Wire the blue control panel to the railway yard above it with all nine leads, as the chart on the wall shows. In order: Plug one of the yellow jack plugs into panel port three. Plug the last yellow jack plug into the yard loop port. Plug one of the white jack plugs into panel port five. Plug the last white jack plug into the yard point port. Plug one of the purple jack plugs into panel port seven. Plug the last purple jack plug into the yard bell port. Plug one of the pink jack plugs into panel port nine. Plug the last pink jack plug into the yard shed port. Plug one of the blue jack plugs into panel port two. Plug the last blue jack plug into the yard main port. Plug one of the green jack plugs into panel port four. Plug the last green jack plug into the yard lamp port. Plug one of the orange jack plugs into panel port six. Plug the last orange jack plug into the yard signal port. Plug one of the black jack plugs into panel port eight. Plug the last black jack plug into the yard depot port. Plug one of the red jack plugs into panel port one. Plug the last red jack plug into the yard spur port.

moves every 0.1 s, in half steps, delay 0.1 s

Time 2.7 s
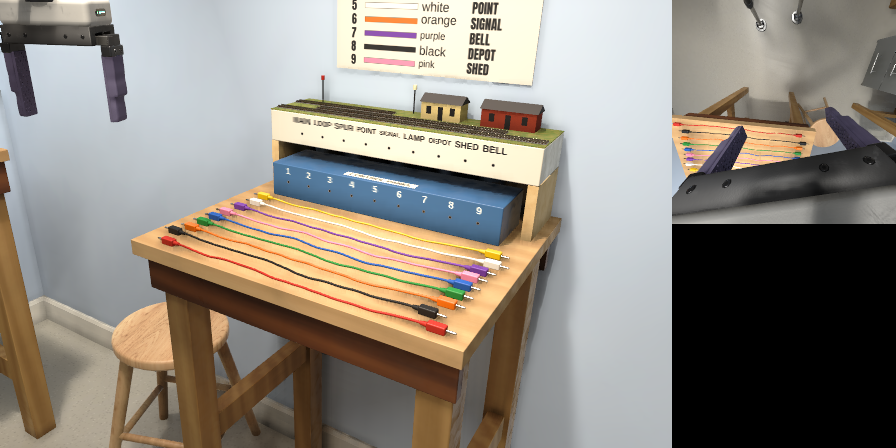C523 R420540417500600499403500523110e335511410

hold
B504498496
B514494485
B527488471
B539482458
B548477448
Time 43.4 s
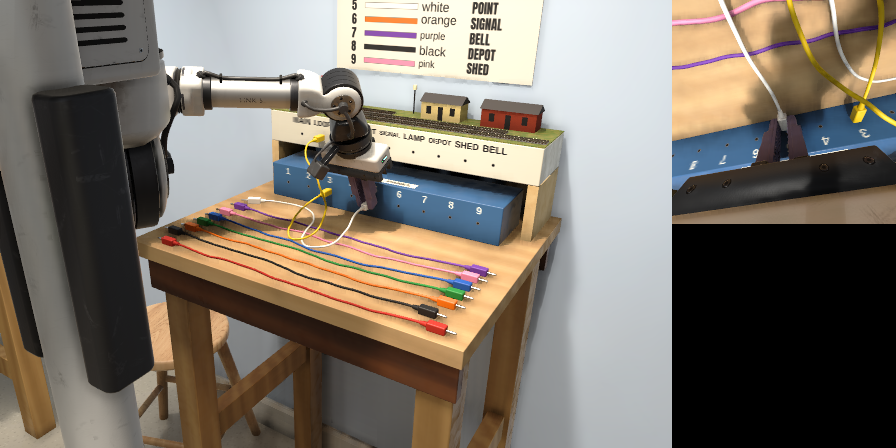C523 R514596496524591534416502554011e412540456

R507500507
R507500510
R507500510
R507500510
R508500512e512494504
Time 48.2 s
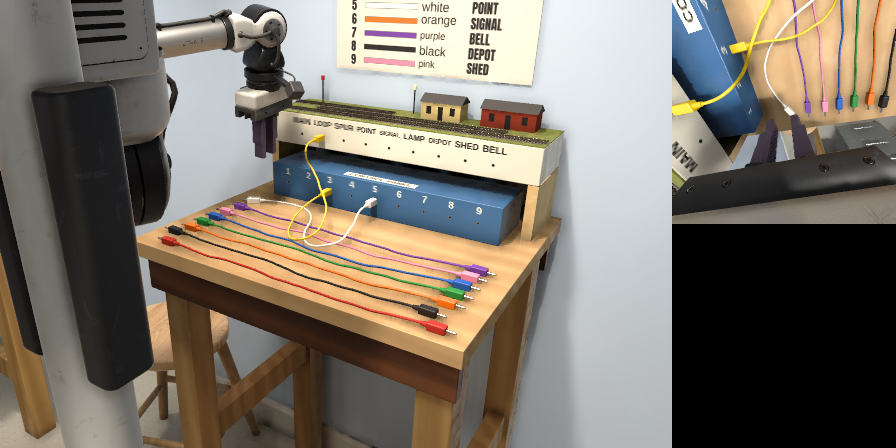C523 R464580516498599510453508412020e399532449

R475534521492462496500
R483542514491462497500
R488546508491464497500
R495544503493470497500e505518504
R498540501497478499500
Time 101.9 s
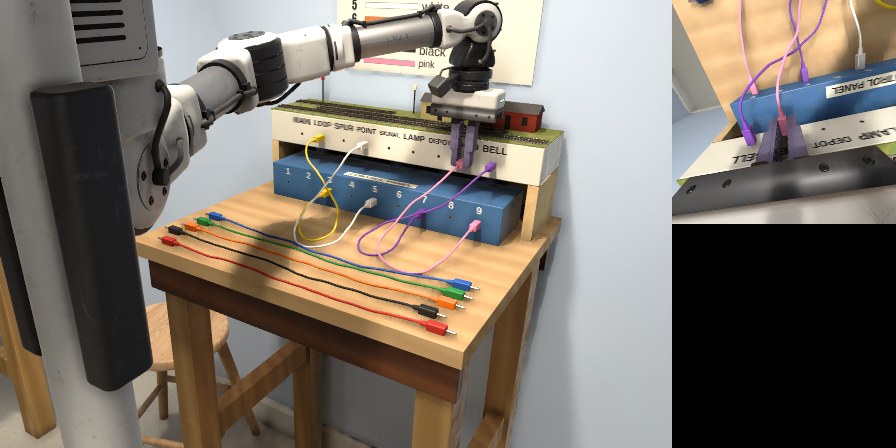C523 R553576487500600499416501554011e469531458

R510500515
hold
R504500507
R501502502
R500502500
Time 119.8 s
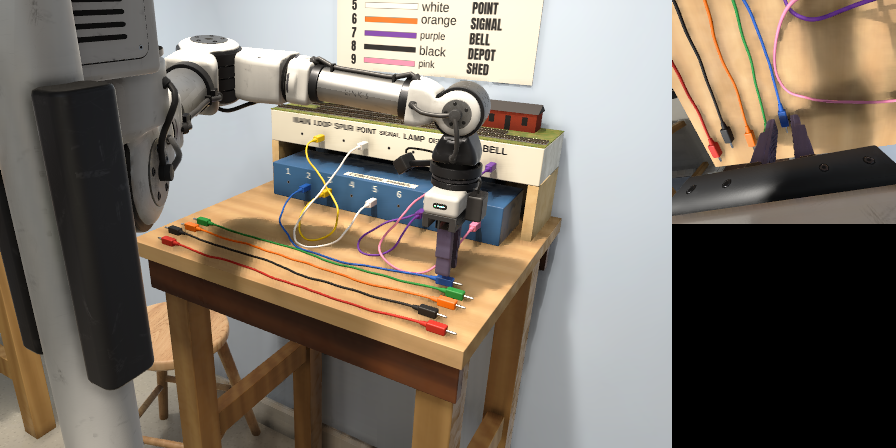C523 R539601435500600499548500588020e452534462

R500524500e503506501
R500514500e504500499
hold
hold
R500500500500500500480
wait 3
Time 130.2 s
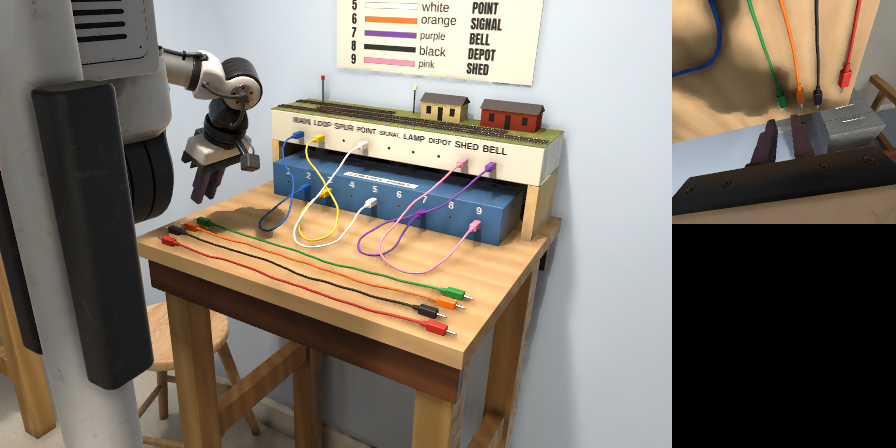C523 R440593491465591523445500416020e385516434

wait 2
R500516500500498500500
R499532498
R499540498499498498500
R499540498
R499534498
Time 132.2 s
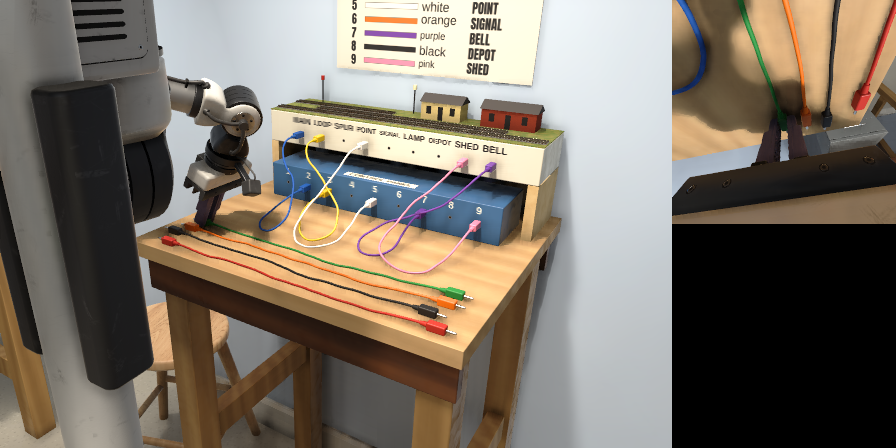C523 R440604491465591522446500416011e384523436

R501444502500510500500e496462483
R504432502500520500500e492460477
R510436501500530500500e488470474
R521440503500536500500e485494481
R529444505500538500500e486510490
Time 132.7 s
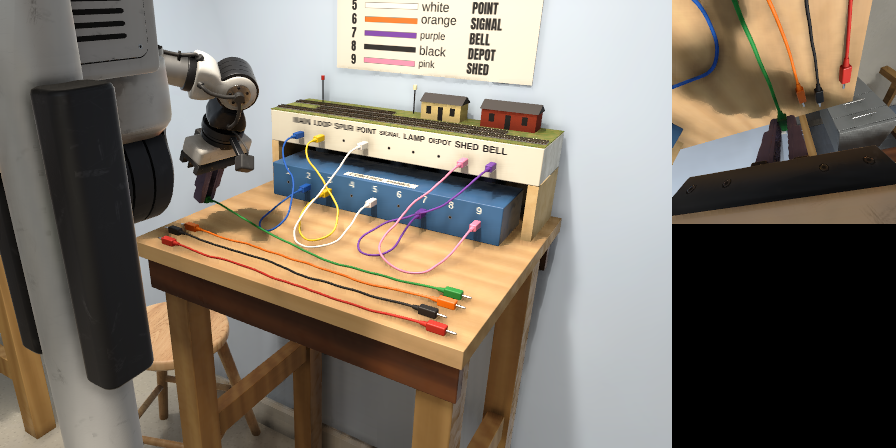C523 R441591491469591528435500424011e383515432

R541452504500538500500
R550460503500538500500
R558470505500538500500
R563478504500538500500
R567486504500538500500e522496519
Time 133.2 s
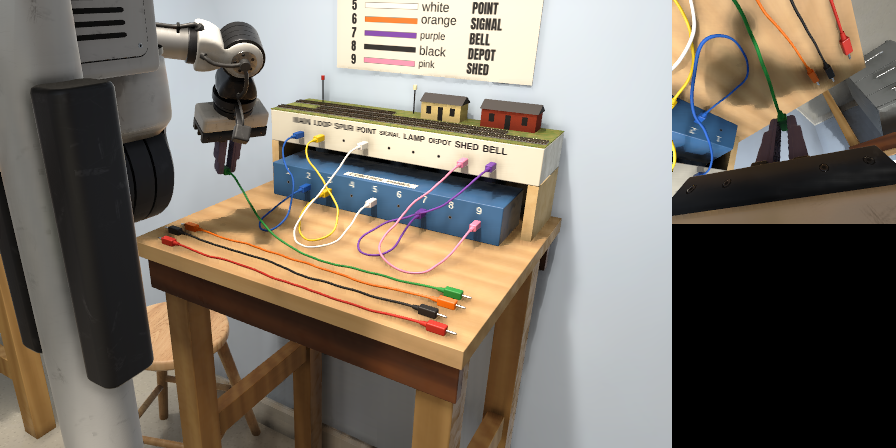C523 R452579493480591537413501452011e383515431

R569490503500538500500e523496521
R569490503500538500500
R568490501500538500500
R568492501500538500500
R569492503500538500500
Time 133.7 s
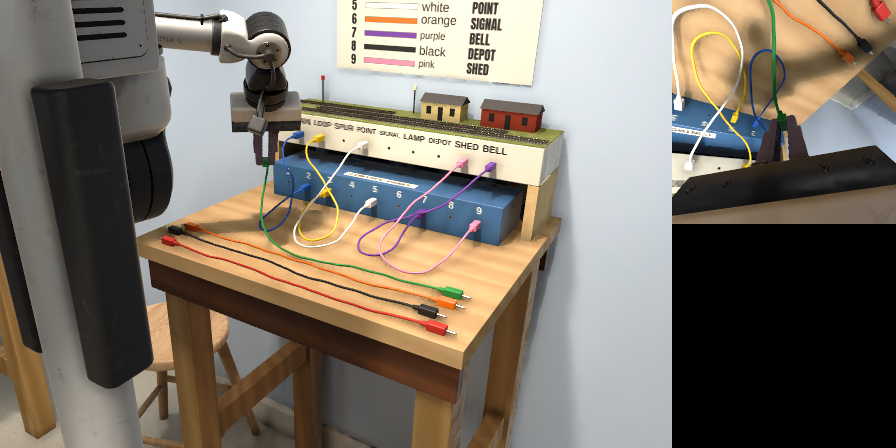C523 R470576493494591542401500485011e389515437

R569490503501538497500e525504520
R568490501501538497500
R568490501500538500500
R568492501500536500500
R569494500500538500500
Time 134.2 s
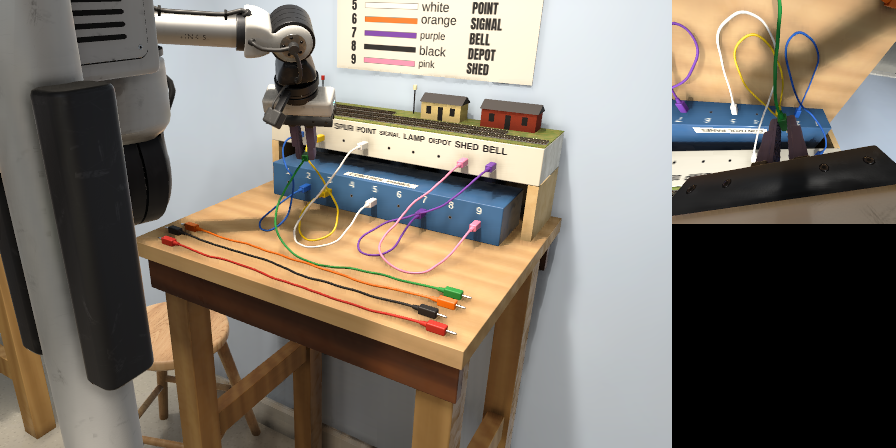C523 R490573494511591541403501524011e398518445

R567496499500538500500e531510522
R564510499500536500500e531514522
R556526502500532500500e529524522
R539546505502520499500e519532518
R522558505e514532515
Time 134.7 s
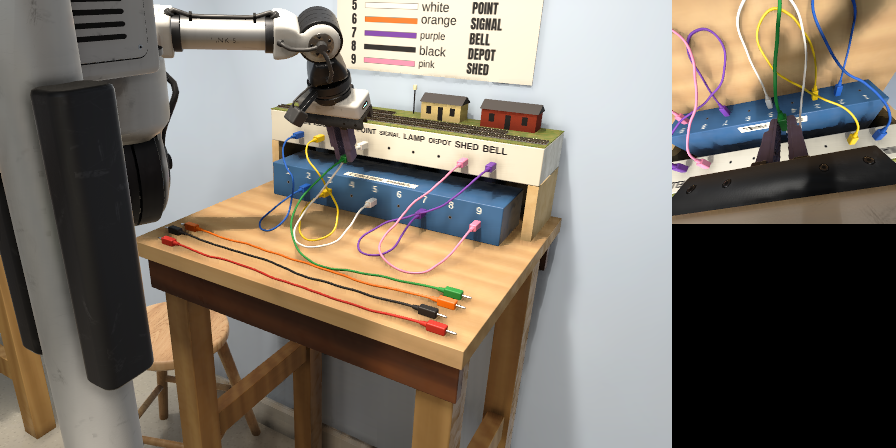C523 R507576494523591536415500553011e405523451

R509564503e507530510
R502564506e503532508
R486552519e491528501
R471540529e482522495
R468534528
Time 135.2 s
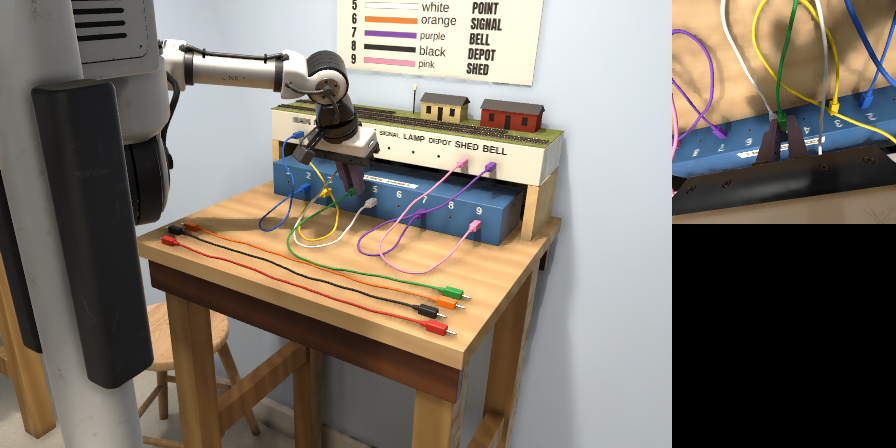C523 R508591496524590536416501554011e406530452

R478530521
R490520511
R496506505
hold
hold
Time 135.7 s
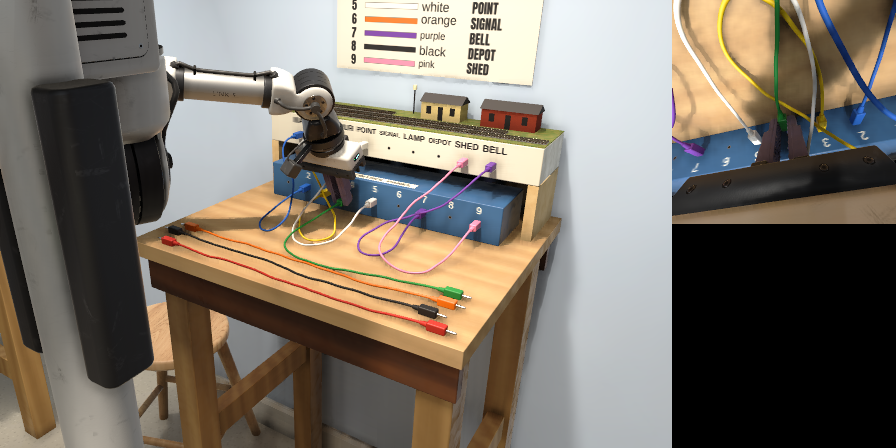C523 R503597501524590536416501554011e403534452

hold
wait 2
R501500502
R503500505
R504500507
R505500508
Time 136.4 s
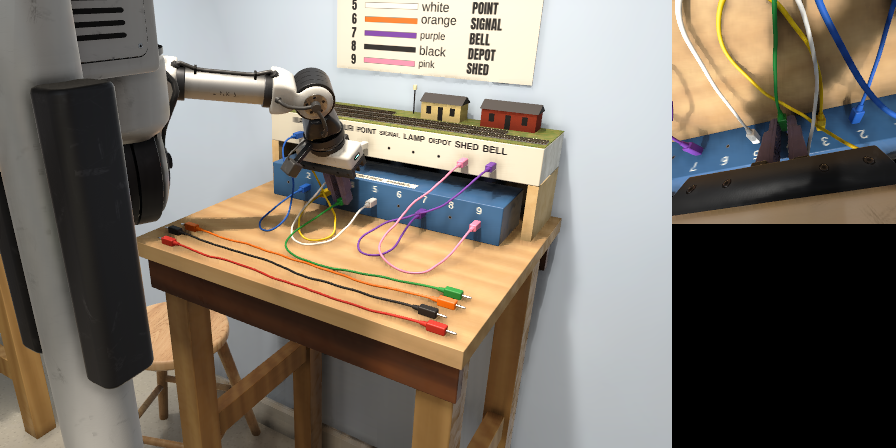C523 R503597501524590536416501554011e403534452

R505498508
R508498509
R507500510
R508500512500500500500
R508500512
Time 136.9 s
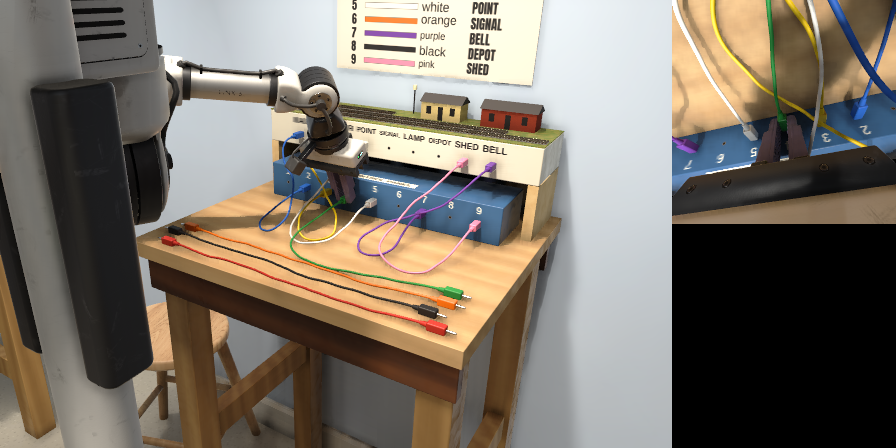C523 R505597504523590536416501554011e406534453

R508500512
R509500513
R511500517
R508500512
R504500507
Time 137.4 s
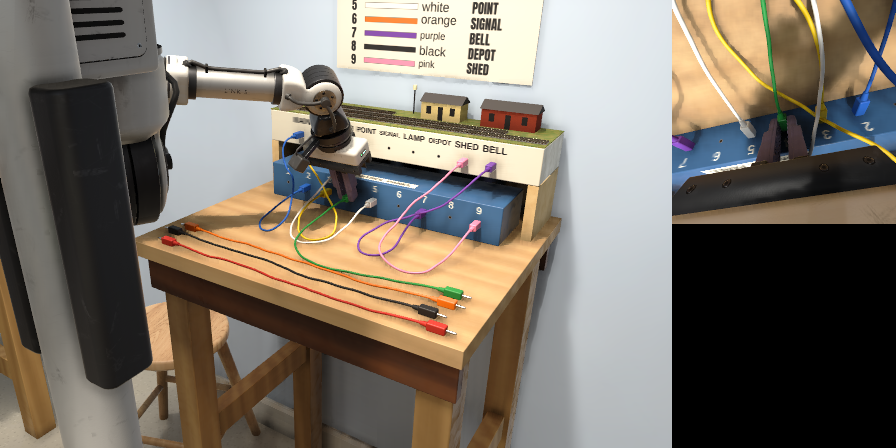C523 R506597505523591535416501554011e407535454

R501500502e496496498
R500500500e496496498
Re496496498
hold
hold
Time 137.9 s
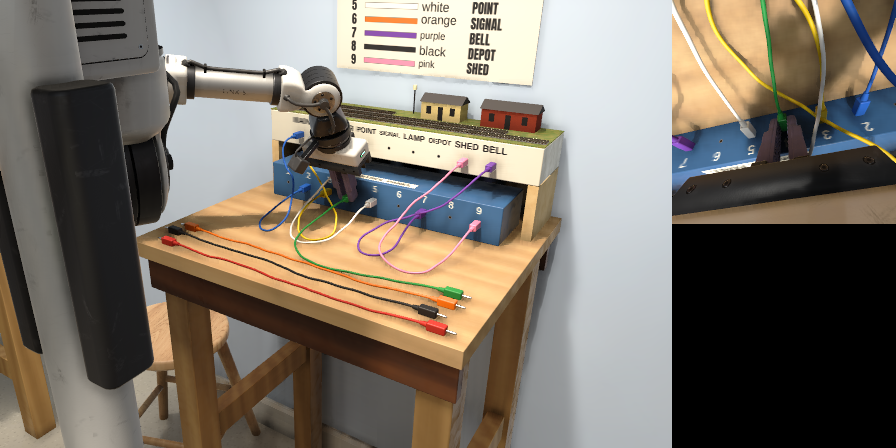C523 R506597505524590536416501554011e407534453

hold
hold
R500500500500500500514
R500500500500500500509
hold
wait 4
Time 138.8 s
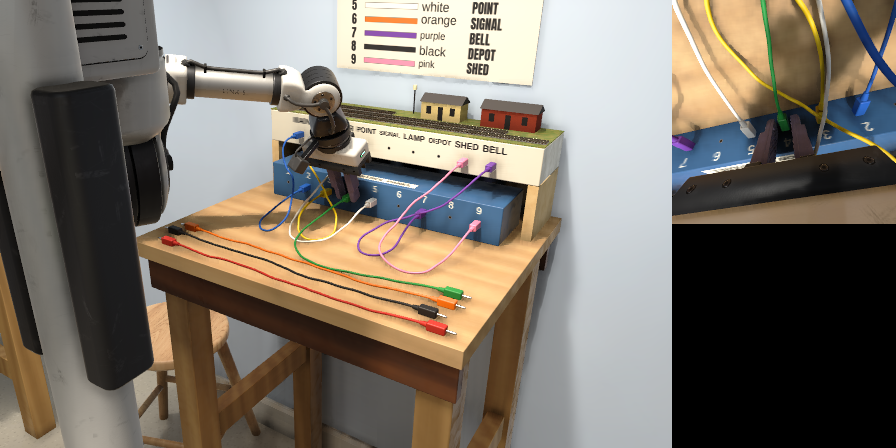C523 R506597505524590536416501554020e407534453

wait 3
R487480480
R475460459500502500500
R469450446499512503500
R475452440497522507500e464464474
R487460437497530509500e477464479
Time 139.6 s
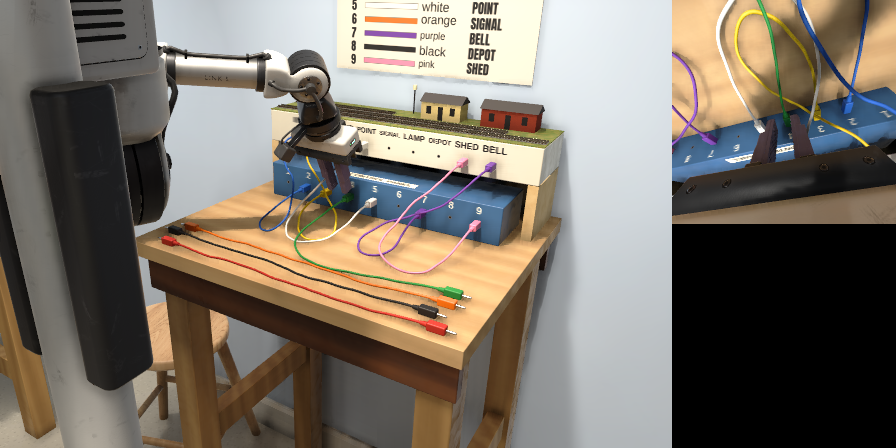C523 R501588496524591534419500559020e401530450

R499470433496534512500
R513480432496536512500
R524488431496538512500
R534496435496538512500
R539504439496536512500e538488518
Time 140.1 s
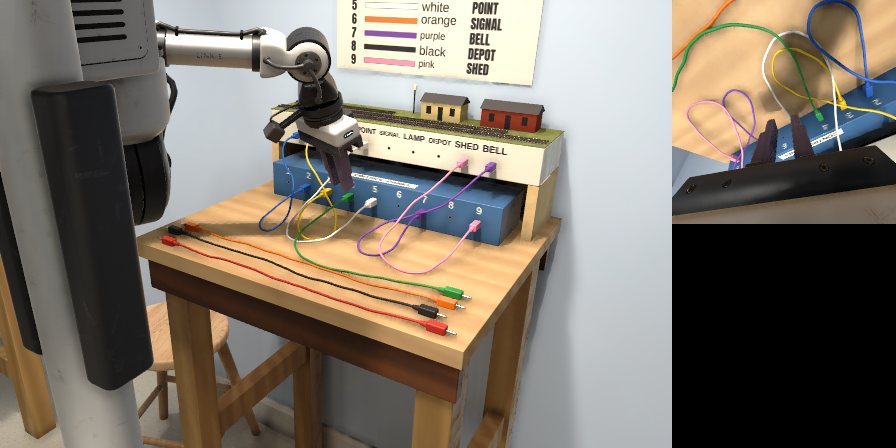C523 R504582477524594523445494583020e400523448

R543508441496536512500e545488521
R543510441496538512500e548494521
R544510443498538511500e550498522
R544508443498536511500e555498521
R544508443496536512500e559496521
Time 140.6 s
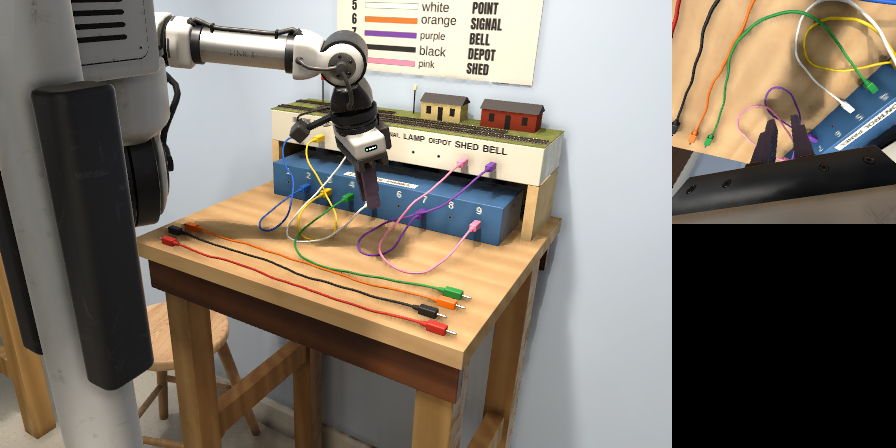C523 R514584463520597514474491596020e410522453

R543508441496536512500
R544508443498536511500
R544508443498536511500
R544508443498536511500e571498513
R542508444496536512500e571498511
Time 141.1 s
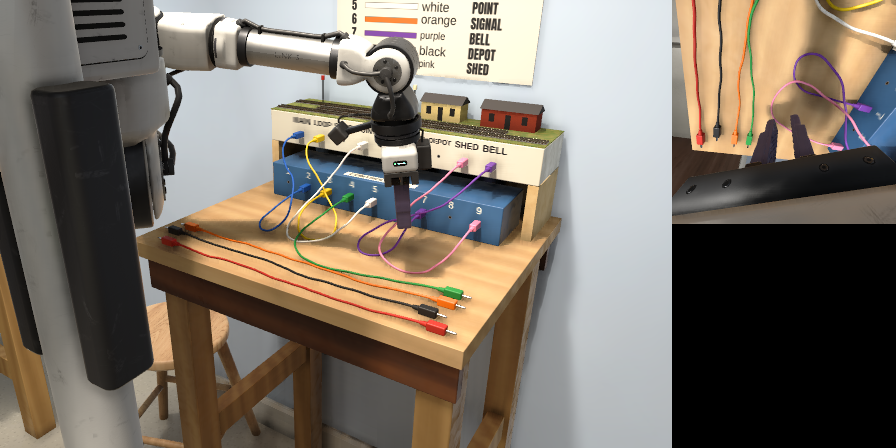C523 R527587445512599506512493599020e431521459

R542510444496536512500e570502509
R542512444498536511500e575506506
R540516445498536511500e576508503
R540520448498536511500e572508501
R530526459498528508500
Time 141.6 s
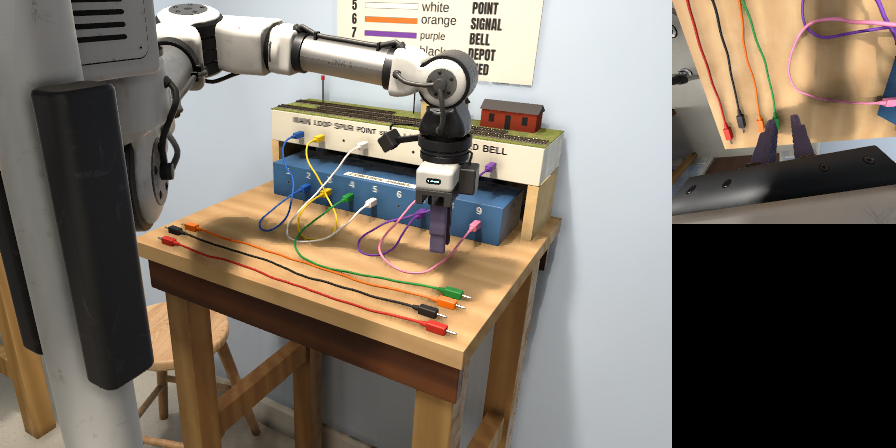C523 R537590432503600501541498591020e447522460

R522528471499518506500
R512518485
hold
hold
hold
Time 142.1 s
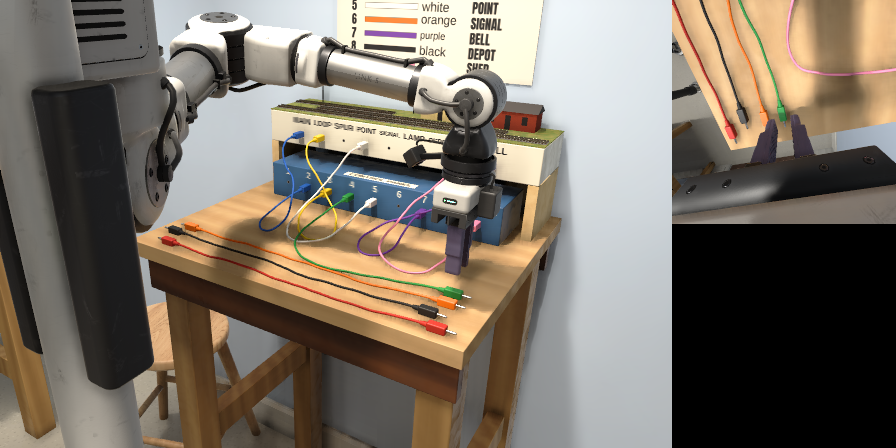C523 R541594426500600500551500586020e457525460

hold
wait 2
R499516498500502500500
R498532497500504500500
R499538496
R501538497500502500500
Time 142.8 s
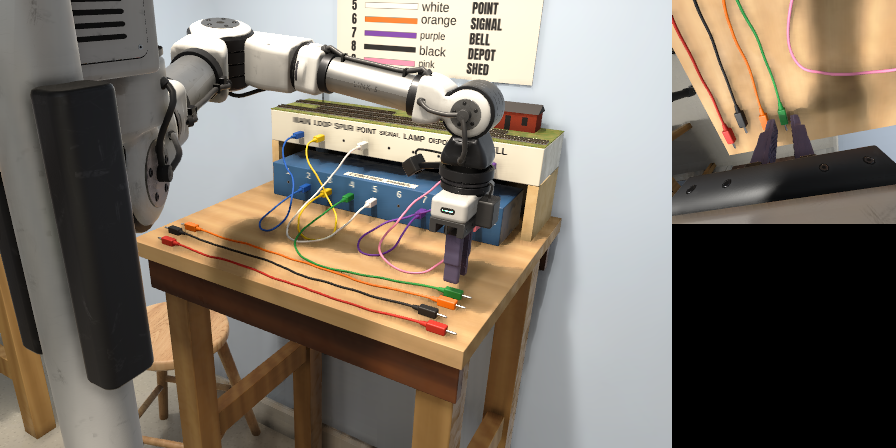C523 R541600426500600500553500585020e457528460

R499532498e499512503
R498524501e503508501
R500512500e498502501
hold
hold
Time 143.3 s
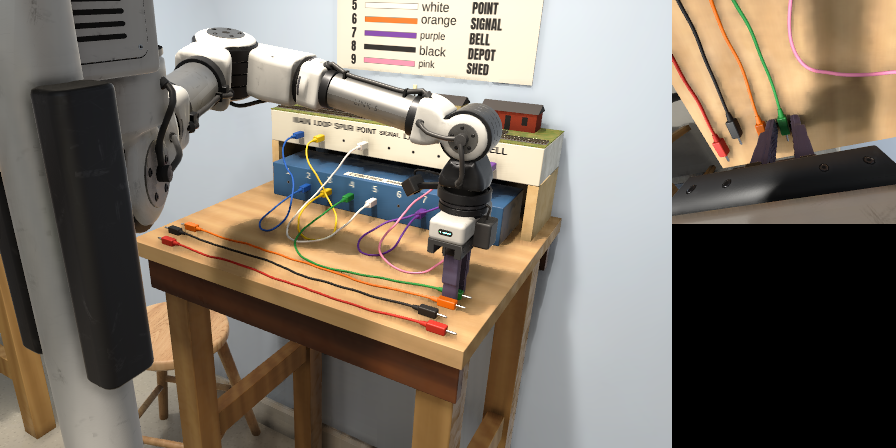C523 R541605426500600500553500585020e458530461

R500500500500500500480
hold
hold
hold
hold
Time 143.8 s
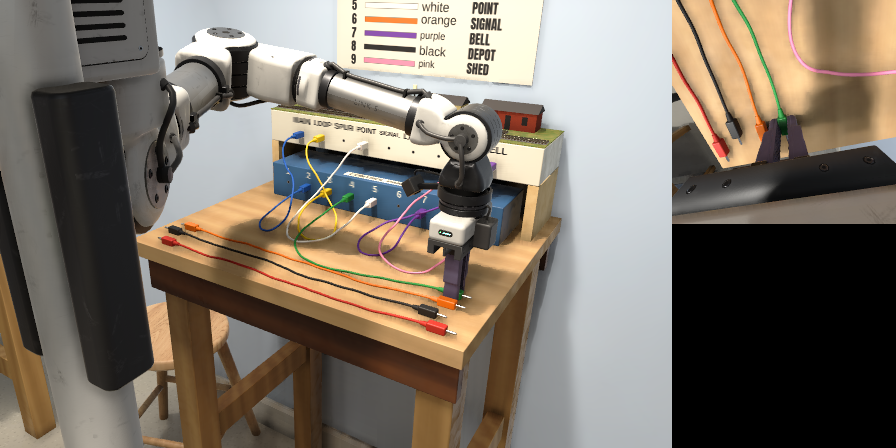C523 R541605426500600500553500585011e458530461

hold
R500472500500498500500
R498444501500492500500
R497430507500480500500
R496432512498468501500e487460494
R494438523498464501500e480460494
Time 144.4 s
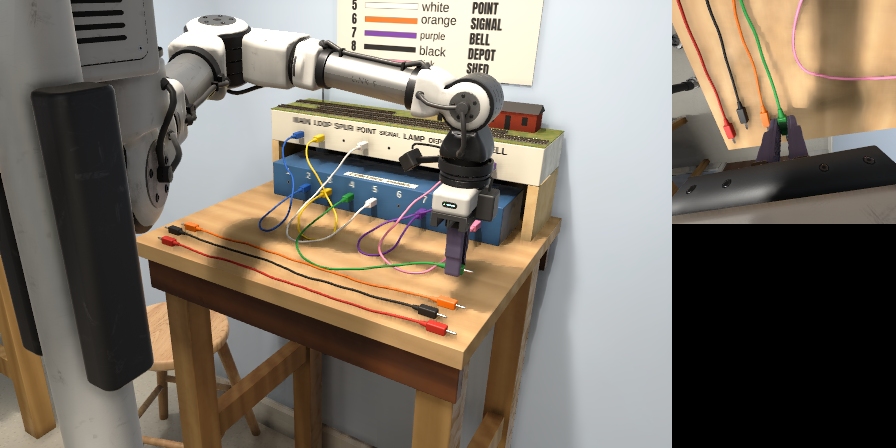C523 R540592427500600500541500591011e456524460

R491444537500464500500e473468496
R486454548500464500500e469476496
R484464556500462500500e469480496
R483474561500462500500e467486498
R482478564500464500500e467488498
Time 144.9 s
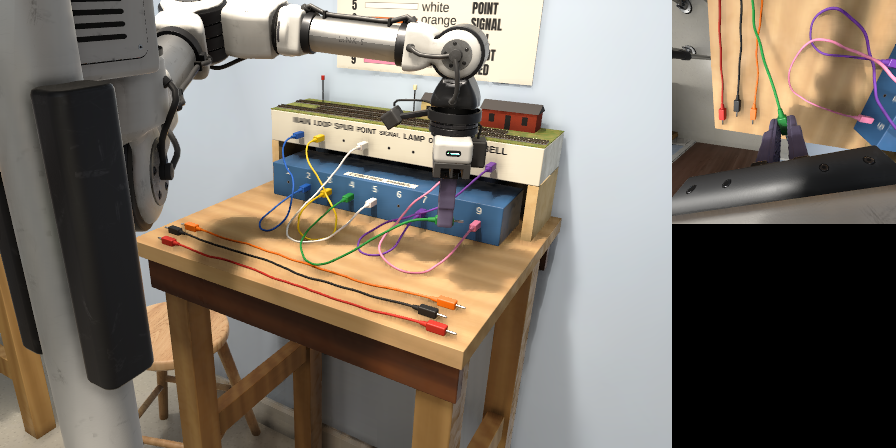C523 R537581438500600499511501599011e449518459

R482482564500464500500e470492498
R481484565500464500500e475492498
R481484565500462500500e476490496
R481484565500462500500e481490496
R481484565500464500500e483492497
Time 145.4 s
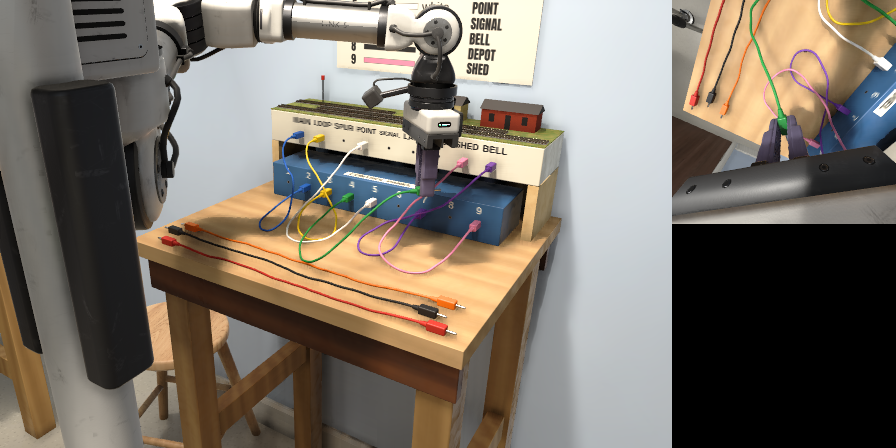C523 R532576458500600498473502596011e441515458

R482486564500464500500e486494497
R482486564500464500500e489494498
R482484567500464500500e491494497
R483484566500464500500e496494498
R486488566502462499500e502496499
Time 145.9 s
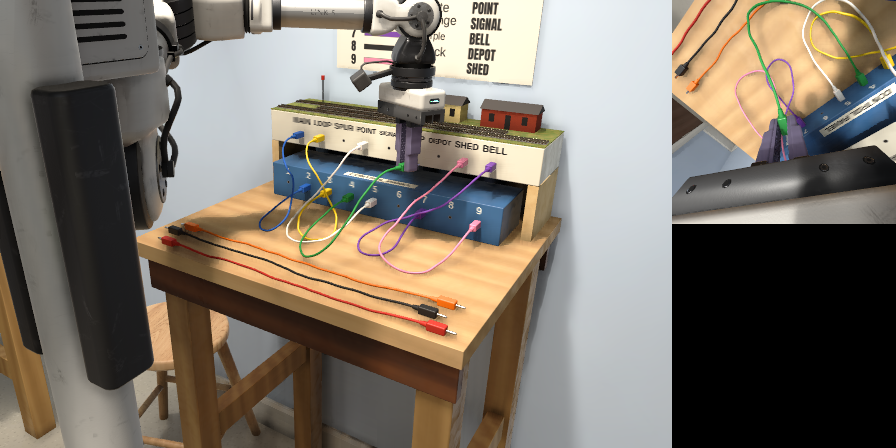C523 R527572475501600498443502582011e438513457

R492494568503462501500e510498501
R499500568501464502500e521504503
R509510566500464500500e528514506
R515518562500466500500e535516506
R520520549502476499500
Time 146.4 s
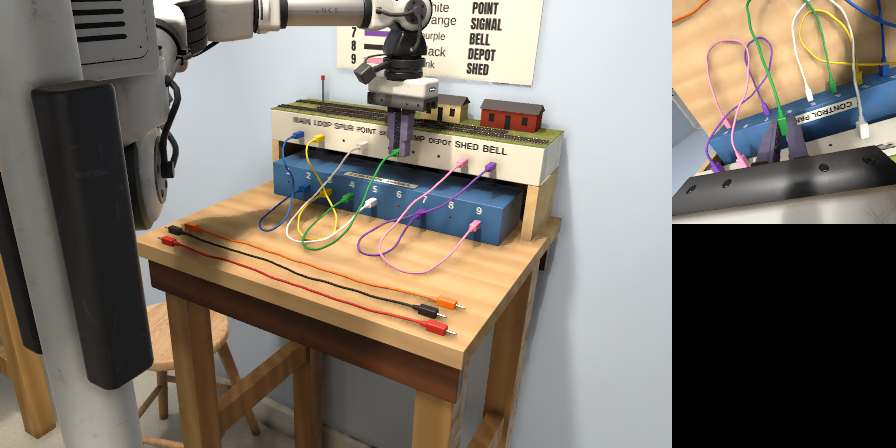C523 R527572491501600498421502561011e442515458

R520520535
R512512518502498499500
hold
R500500500
hold
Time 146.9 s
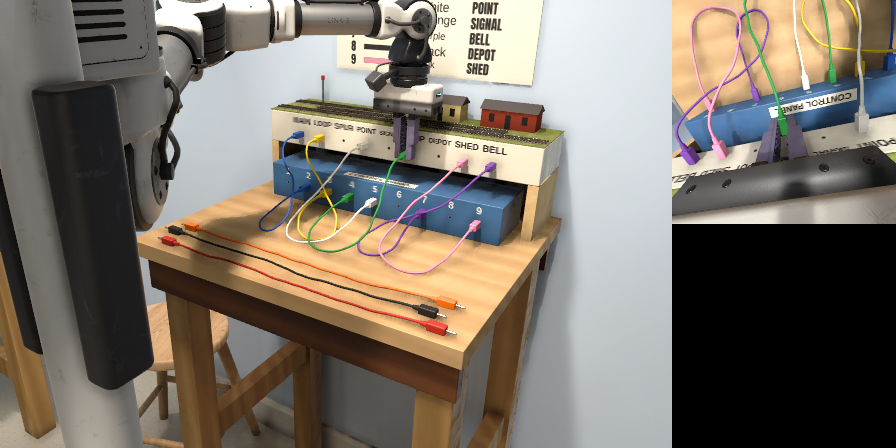C523 R530576498501600499416502554011e448518459

hold
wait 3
R504500502
R506502506
R508502509
R507500510
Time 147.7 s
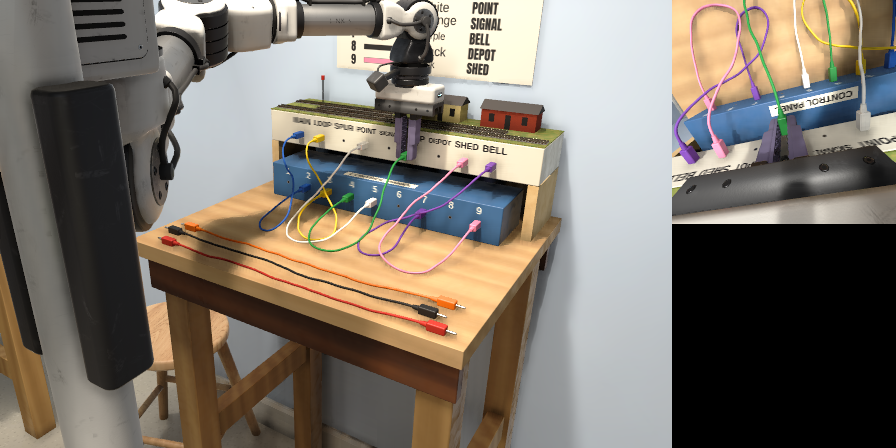C523 R531576498501600499416502555011e449518459

R505500508
R507500510
R507500510500500500500
R508500512
R509500511
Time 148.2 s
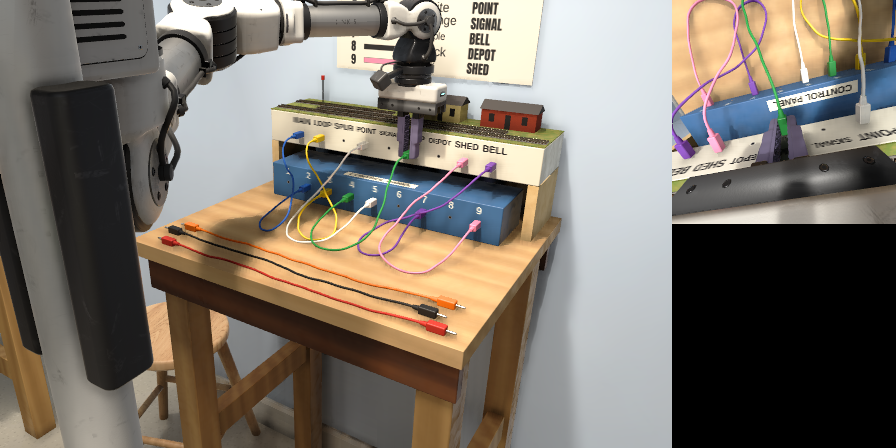C523 R532576501501600498416502555011e452519459

R510500512
R510500515
hold
R503500505
R502500499
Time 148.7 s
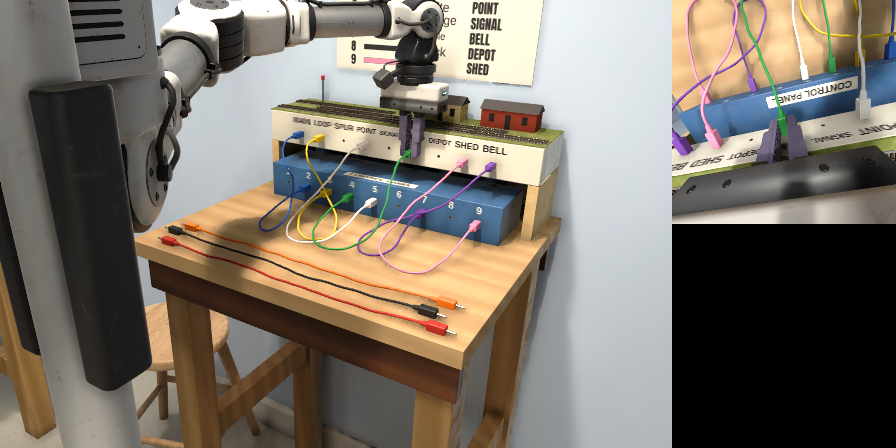C523 R533576502500600498416502554011e454520459

R501500497
hold
hold
R499500498500500500514
R499500498500500500509
hold
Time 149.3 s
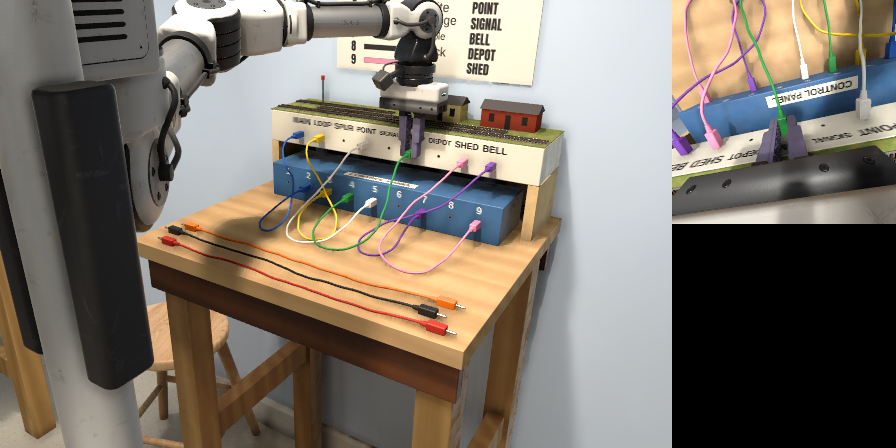C523 R533576502501600499416502554011e453520459

hold
hold
hold
hold
hold
R495480484499506498500e485480495
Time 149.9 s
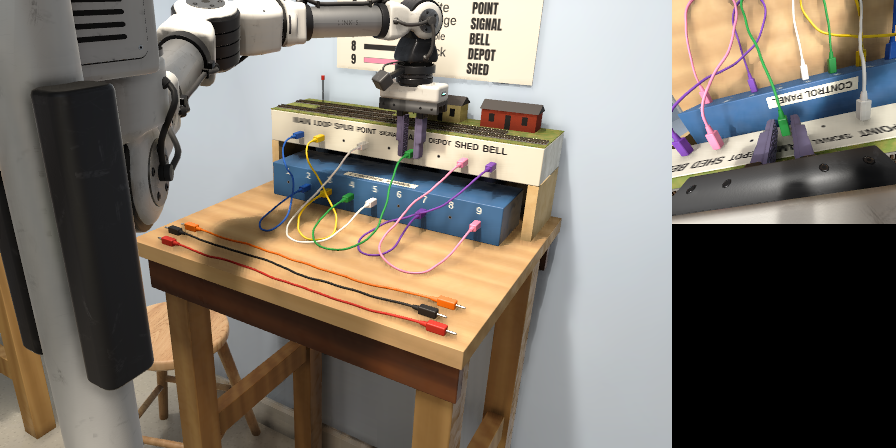C523 R533576502501600499416502554020e453520459

R488462467501512497500
R487464451503522493500
R493482442501530490500
R500498438501536490500
R503508436501536490500e458502499
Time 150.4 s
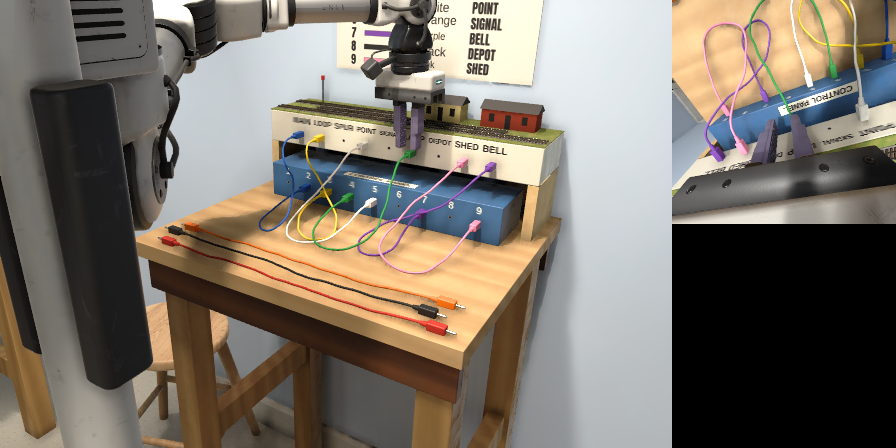C523 R531569492506600499425505566020e444515458

R506514436502536489500e464506500
R507516438502536489500e467512500
R507518438501536490500e472516501
R507520438501536490500
R508520435501536490500
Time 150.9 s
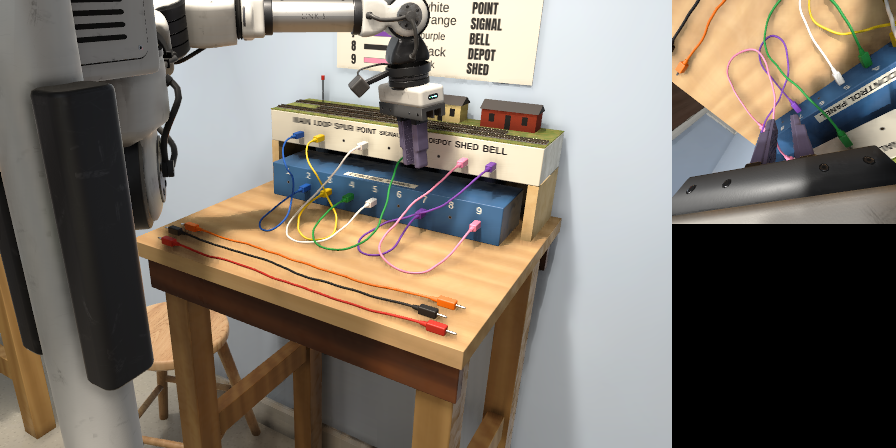C523 R532573475515599498452509587020e434517458

R506520436502536489500
R506520436502536489500
R507518438501534490500e485520503
R507518438501534490500e489518502
R508520435502536489500e492522503
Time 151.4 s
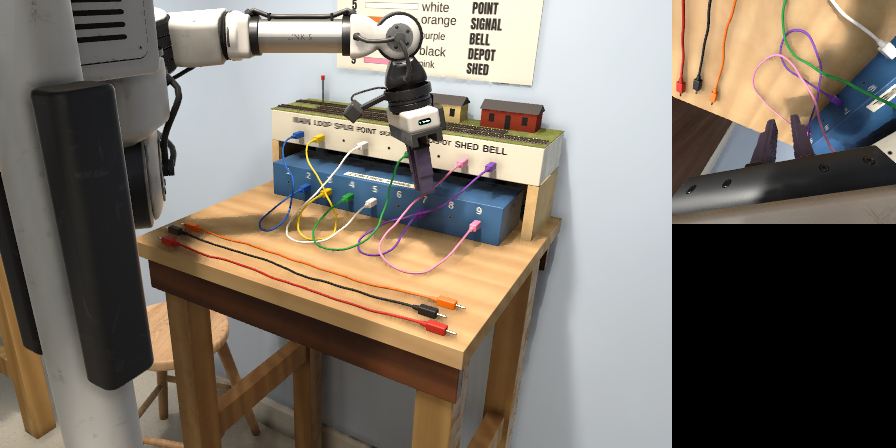C523 R534578458524597494484510598020e429523459

R508520435502536489500e493528504
R506520436501536490500e493528504
R506520436501536490500
R506520436502536489500
R506520436502536489500
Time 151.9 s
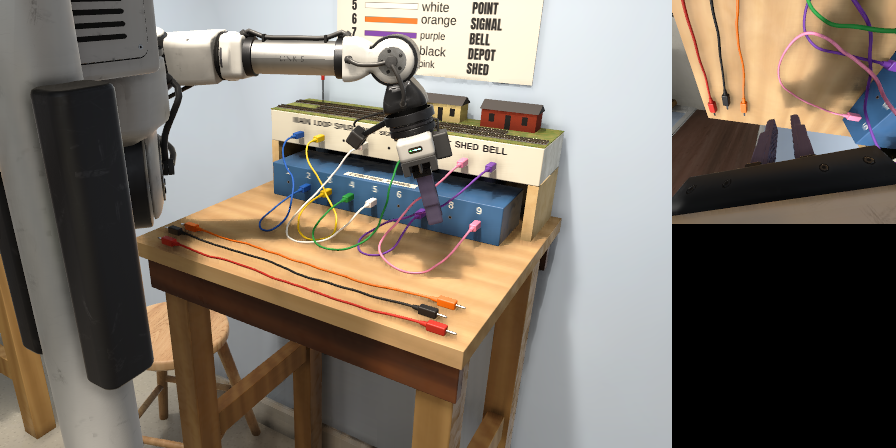C523 R536583441530594487518508598020e428530460

R506522436502536489500
R505526439502536489500e509530503
R505528442501534490500e509528503
R503530453500526493500e507524503
R501528466501516494500
